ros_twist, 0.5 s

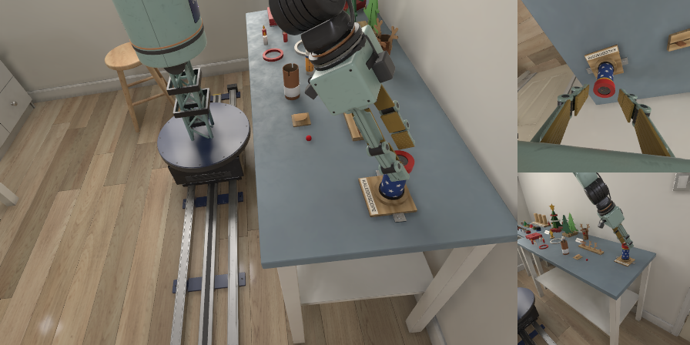R 617 -859 132, 48 -23 -85, 43 90 0, 76. Base. Camera 390 -1290 628, -7 65 -75, 99 -4 -14

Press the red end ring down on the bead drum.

twist: {linear: {x: -0.047, y: 0.023, z: 0.095}, angular: {x: 0.00, y: 0.00, z: 0.00}}
gripper: {position: 0.076}
cmd_vel: {linear: {x: 0.000, y: 0.000}, angular: {z: 0.000}}
